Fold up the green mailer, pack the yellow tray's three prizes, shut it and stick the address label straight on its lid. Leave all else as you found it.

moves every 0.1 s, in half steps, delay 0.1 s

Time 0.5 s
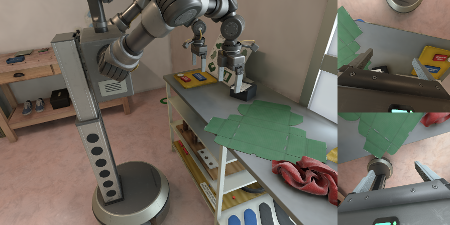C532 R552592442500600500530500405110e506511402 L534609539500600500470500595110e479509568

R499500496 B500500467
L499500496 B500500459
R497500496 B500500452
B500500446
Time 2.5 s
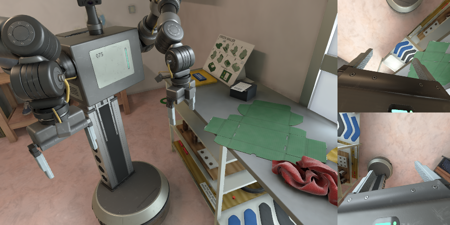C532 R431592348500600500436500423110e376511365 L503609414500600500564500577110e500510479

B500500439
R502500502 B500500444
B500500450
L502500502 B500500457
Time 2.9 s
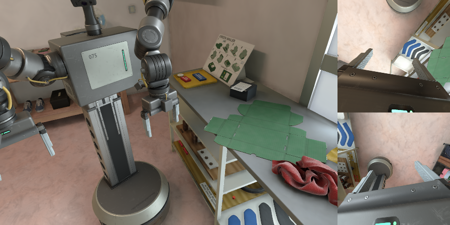C532 R403592346500600500423500436110e351511373 L486609399500600500577500564110e493510462

R502498500 B500500466
B500500473
R504498501 L502500502 B500500482
B500500489
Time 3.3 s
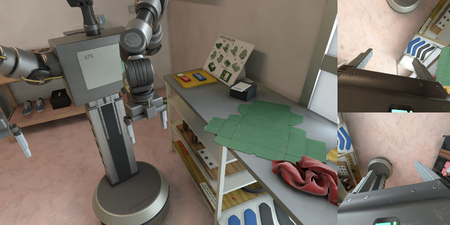C532 R388592347500600500417500443110e337511380 L476609392500600500582500557110e488509453

R504500501 L504500501 B502500496
B510500500
B522500501
L503502495 B534500501
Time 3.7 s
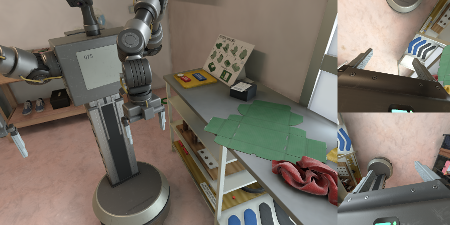C532 R387592346500600500417500445110e336511380 L476608390500600500583500556110e488509450

B545500500
B554500500
B561500500
B566500500
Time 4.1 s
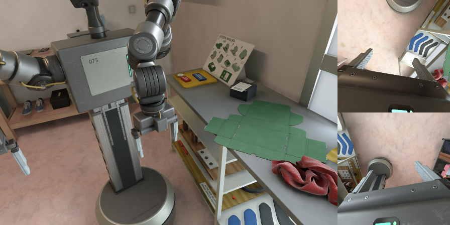C532 R399592329500600500417500444110e346511365 L487608373500600500583500556110e498509436

B567500500
B567500500
B564500500
B558500500
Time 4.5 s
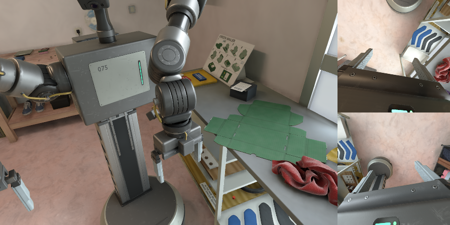C532 R415592305500600500417500444110e361511342 L503609349500600500583500556110e514509412

B551500500
B540500500
B530500500
B517500500
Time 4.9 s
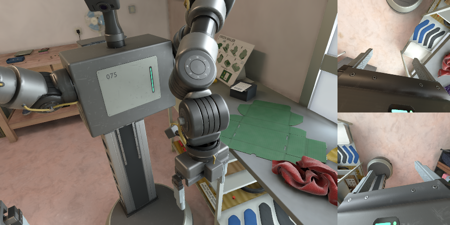C532 R426593288500600500417500444110e373511324 L514609332500600500583500556110e526509394

B507500501
B500500506
B499500513
B500500522
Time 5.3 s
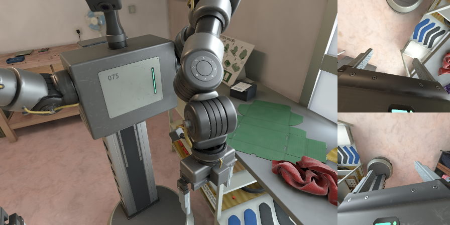C532 R428592286500600500417500444110e376511320 L516608331500600500583500556110e528509391

R506500497 L506502499 B500500531
B500500539
B500500547
R503498504 L501498504 B500500553
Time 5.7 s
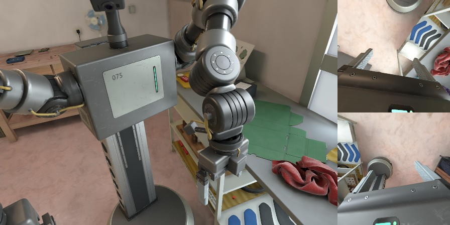C532 R444593285500600500423500436110e387511314 L527609338500600500577500564110e533509398

B500500559
B500500565
L502500502 B500500570
B500500575
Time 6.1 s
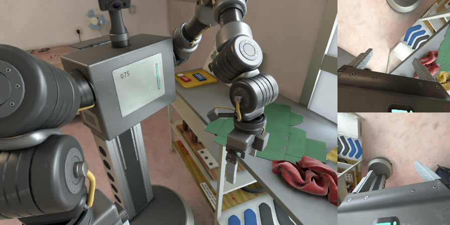C532 R472592287500600500436500423110e410511306 L544609354500600500564500577110e539509413

B500500580
R501498504 B500500581
B500500583
R500498502 B500500585
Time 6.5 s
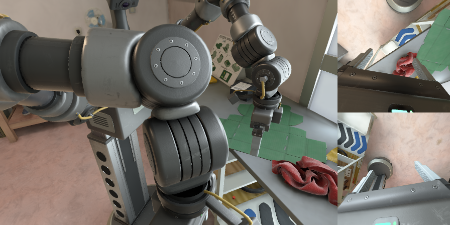C532 R508592297500600500455500411110e442511301 L563608379500600500545500589110e544509435

B500500586
L500500502 B500500586
B500500586
B500500583
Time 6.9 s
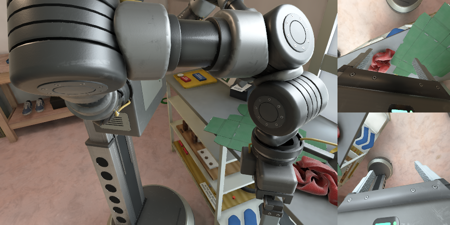C532 R542592317500600500479500402110e478511304 L575609410500600500521500598110e543509459

B500500581
B500500576
B500500572
B500500567
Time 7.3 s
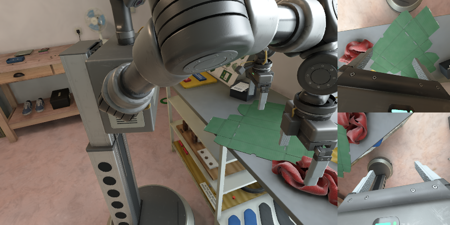C532 R569592342500600500502500400110e510511315 L579609440500600500498500600110e537509481

R498500498 B500500561
B500500556
L500500498 B500500548
B500500541
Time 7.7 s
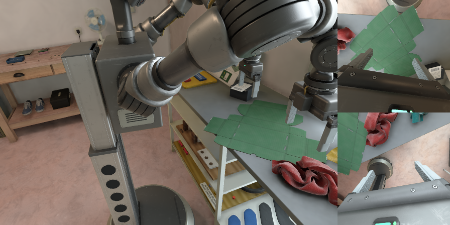C532 R585592365500600500519500402110e532511329 L578609464500600500481500598110e528509497

B500500533
R498500498 B500500526
L500498498 B500500517
R497500496 L499498496 B500500508
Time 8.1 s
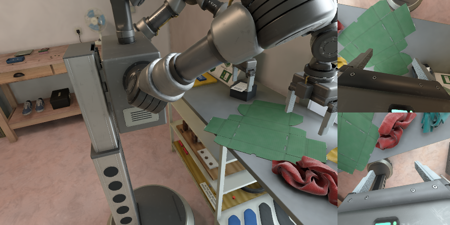C532 R591592378500600500528500404110e543511338 L576609475500600500472500596110e522509505

hold
R499500496
hold
hold
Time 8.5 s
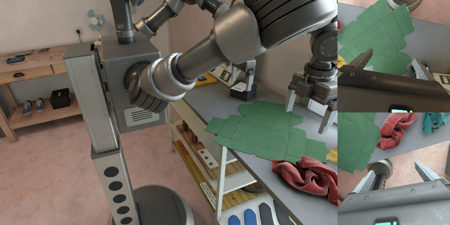C532 R592592378500600500529500404110e545511339 L575608476500600500471500596110e521509505

hold
hold
R499500496
R499498490502500500500
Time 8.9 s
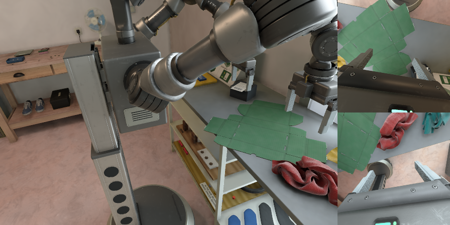C532 R592592378500600500529500404110e545511339 L575608476500600500471500596110e521509505

R497496480
R496496472504498499500
R497496462506498499500e476502471
R493496452510498501500e469504462
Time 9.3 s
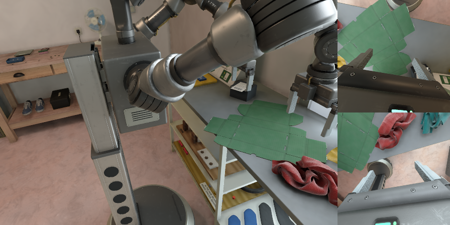C532 R591592374500600502530502405110e543512336 L575608476500600500471500596110e521509505

R490496445510496501500e463508455
R486500439512494500500e460516447
R485504435514494498500e456522443
R481512434518492500500e451530438
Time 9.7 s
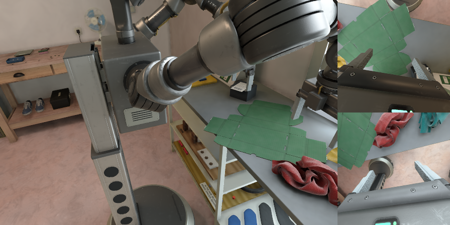C532 R590591363500599510532510406110e536513327 L575608476500600500471500596110e521509505

R477518437522490499500e449536436
R472526441524488499500e449546434
R468536446528486496500e449558434
R468544456532482496500e451568438
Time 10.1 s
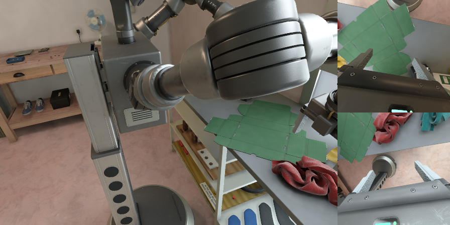C532 R585596351500597526539524411110e526521315 L575608476500600500471500596110e521509505

R469554468533478493500e456580442
R470562486537474491500e464592446
R470572504541468486500e471604453
R475574524542466484500
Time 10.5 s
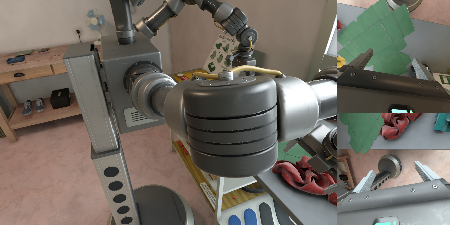C532 R579607345499588548554541427110e517536303 L575608476500600500471500596110e521509505

R479576541544462482500
R488572558543460478500e511618488
R494570574543456474500e524618501
R502564589540454468500e538614515
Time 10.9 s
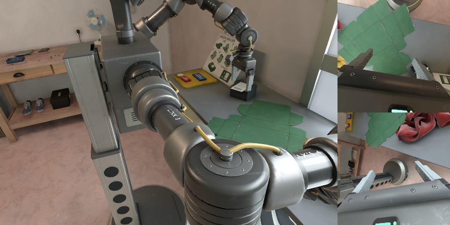C532 R575621354494570572576550458110e516558297 L575608476500600500471500596110e521509505

R506558600540452466500e552606529
R510548614539450462500e566598541
R511536626539448460500e578582556
R508526634538446456500e588570567
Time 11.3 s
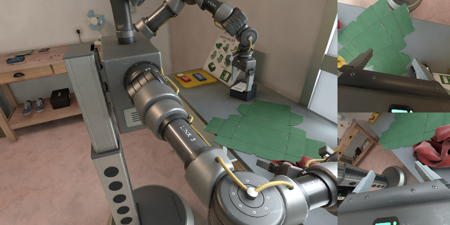C532 R576632374481551584594535499110e526580303 L575608476500600500471500596110e521509505

R507514638536444455500e594552578
R505504639534442453500e599534589
R504492633532442451500e600512595
R501486627530442451500e597494602
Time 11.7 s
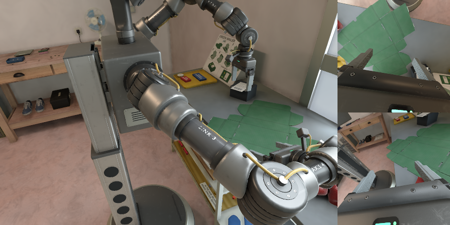C532 R578635401461538584591501542110e544591318 L575608476500600500471500596110e521509505

R498482619527444450500e591476601
R499484613525442446500e586462609
R504496602518442441500e580450614
R515514591511442436500e571438619
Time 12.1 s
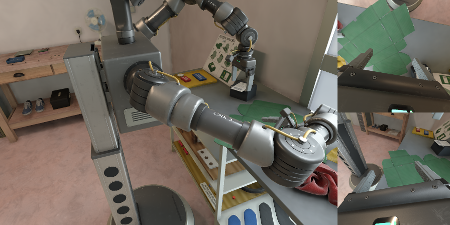C532 R578632425443540572562463569110e562587338 L575608476500600500471500596110e521509505

R525528577507442430500e559432617
R537534562502442427500e546432613
R546532544498442430500e533428608
R555524531495442432500e524426602
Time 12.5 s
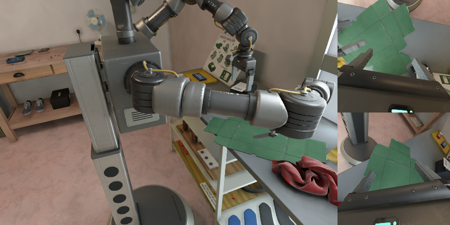C532 R583637439443565550507443582110e574575362 L575609476500600500471500596110e521509505

R563514520491444435500e513424593
R568504513490448441500e506430584
R573494504486450445500e499430579
R575486500485452450500
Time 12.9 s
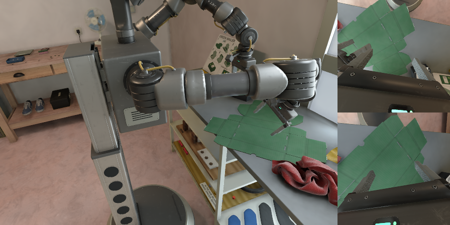C532 R596640443461588528454456577110e578560381 L575608476500600500471500596110e521509505

R572476498484456454500
R566470497484462460500
R560468496485468466500
R552468495486472472500
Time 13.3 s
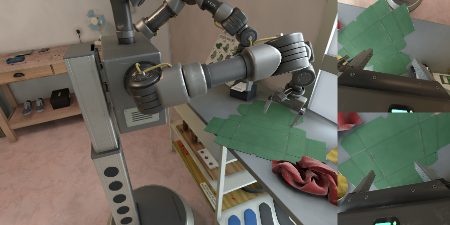C532 R610635443485598510424482562110e576549394 L575608476500600500471500596110e521509505

R542472494489478477500
R532476496492484483500
R520484497494490489500
R512490498495494493500
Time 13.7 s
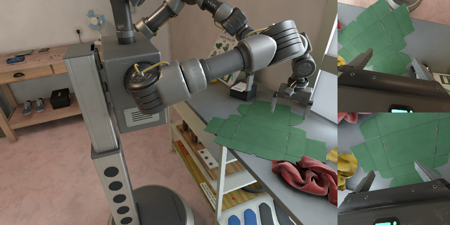C532 R618630442498600501414498551110e574543400 L575608476500600500471500596110e521509505

hold
R500500502500500500500
hold
hold
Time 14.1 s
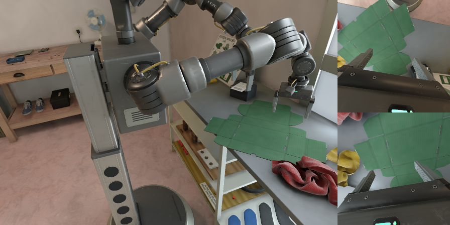C532 R619629442500600500413500550110e573542402 L575608476500600500471500596110e521509505

R500500500500500500495 L500502498500484500500
R498498500500500500490 L500506498498464500500
L502508498496444501500
L504510497496432501497e521526533
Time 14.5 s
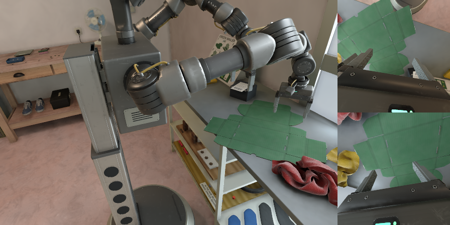C532 R619629442500600500413500550100e574542402 L575609475500600499457501590110e522510506

L504510497496428501500e523530533
L504512497496426501500
L504512497496424501500
L501512496496424501500
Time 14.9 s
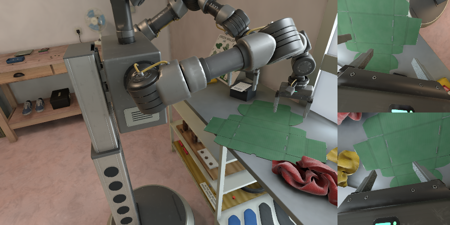C532 R619629442500600500413500550100e574542401 L576611475500600497419502558107e526515512

L501510496496426501500
R500500500 L501512496496426501497
L506510497496426501500
L504512497496426501500
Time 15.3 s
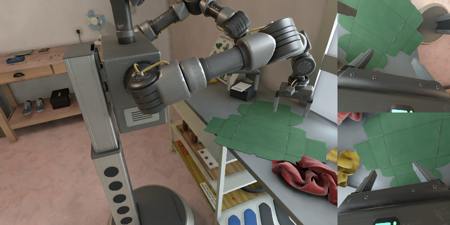C532 R619629442500600500413500550100e574542401 L577614474502600494401503511107e528520516

L504512497496426501500
L504512497496426501500
L504510497496426501500
L504512497498426500497
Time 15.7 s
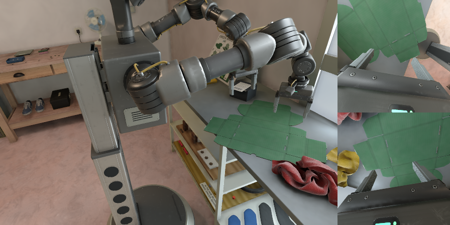C532 R619629442500600500413500550100e574542401 L578616474505600494408502461104e531525519

L504514497498426500500
L503514495498426500500
L503512495496426503500
L504512497498426502500
